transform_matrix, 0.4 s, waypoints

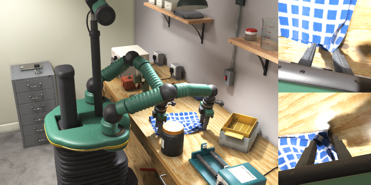R 639 -194 942, 3 23 -97, -16 -96 -23, 42. L 359 -145 946, 3 23 -97, -16 -96 -23, 42. Base. Camera -355 -1655 1964, 33 84 -42, 93 -36 0
right matrix: 0.987 -0.158 0.032 0.639 -0.162 -0.961 0.226 -0.194 -0.005 -0.228 -0.974 0.942; gripper: 0.042
left matrix: 0.987 -0.157 0.032 0.359 -0.160 -0.961 0.226 -0.145 -0.004 -0.228 -0.974 0.946; gripper: 0.042
base: 0.000 0.000 0.000

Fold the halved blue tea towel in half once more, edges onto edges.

right matrix: 0.987 -0.161 0.020 0.638 -0.163 -0.977 0.139 -0.203 -0.003 -0.141 -0.990 0.947
left matrix: 0.987 -0.159 0.019 0.357 -0.160 -0.977 0.140 -0.154 -0.004 -0.141 -0.990 0.952
